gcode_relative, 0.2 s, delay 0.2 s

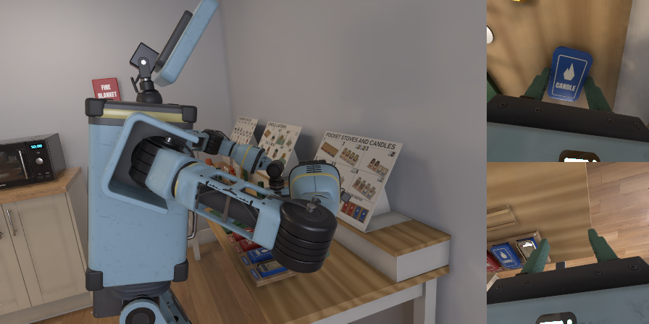R 394 -241 944, 0 0 -100, 0 -100 0, 68. L 523 296 817, -1 -1 -100, 93 -37 -1, 59. Base. Camera -12 -935 1386, 30 93 -23, 94 -33 -10

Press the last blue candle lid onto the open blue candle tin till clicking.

T2 G91 G1 X-8.0 Y-14.9 Z36.5 A0.0 B-0.2 C-5.3 S50.7
